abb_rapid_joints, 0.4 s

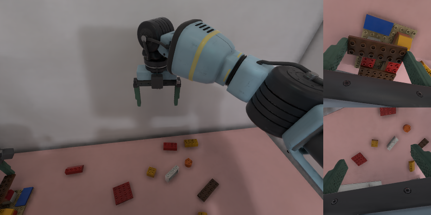R joints 115 0 -79 51 -94 101 -129, 594 -4 313, 0 0 -100, 0 -100 0, 110. L joints 115 77 -118 95 89 -65 -60, 429 510 99, 0 -1 -100, -98 -20 0, 95. Torso joints 447. Base. Camera 176 -3 631, 77 -3 -63, -3 -100 0
T_ROB_R: MoveAbsJ [115.1,-0.2,-79.1,51.2,-94.2,100.7,-128.6], vmax, fine, tool0;
T_ROB_R: g_MoveTo 110.0;
T_ROB_L: MoveAbsJ [115.2,76.7,-117.6,94.7,89.3,-65.4,-60.4], vmax, fine, tool0;
T_ROB_L: g_MoveTo 94.9;
Set_torso [446.6];
Set_base [0.0,0.0,0.0];

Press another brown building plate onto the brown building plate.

T_ROB_R: MoveAbsJ [115.0,-0.3,-79.1,51.1,-94.2,100.7,-128.7], vmax, fine, tool0;
T_ROB_L: MoveAbsJ [112.3,81.9,-118.7,90.9,90.0,-61.9,-73.7], vmax, fine, tool0;
T_ROB_L: g_MoveTo 85.0;
